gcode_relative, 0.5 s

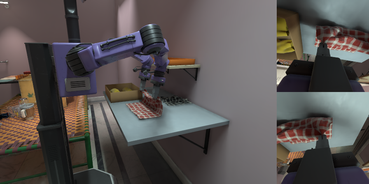R 478 -116 926, -20 0 -98, 1 -100 0, 3. L 478 86 926, -20 0 -98, 0 -100 0, 3. Base. Camera 57 -903 1191, 36 90 -26, 93 -37 -1

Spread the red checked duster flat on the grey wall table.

T1 G91 G1 X43.9 Y0.2 Z-48.4 A0.0 B-7.8 C0.1 S0.0
T2 G91 G1 X43.5 Y-0.1 Z-49.8 A-0.1 B-7.5 C0.1 S0.0
